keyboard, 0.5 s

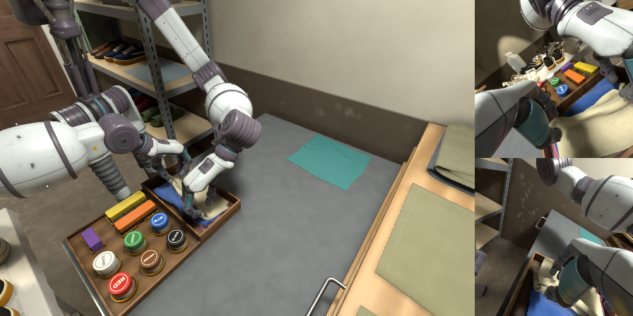R -226 534 565, 0 100 0, 77 0 64, 24, tips 21 36 153, 30 80 154, 6 80 154. L -113 533 428, -6 100 -7, 76 9 65, 23, tips 21 -36 153, 30 -80 154, 5 -80 155. Base. Camera 606, -1 64 77, 100 2 0

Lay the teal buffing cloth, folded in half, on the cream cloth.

R> d5 r23 w13 i2 q5 l2 L> d18 r22 w13 i1 q4 l1
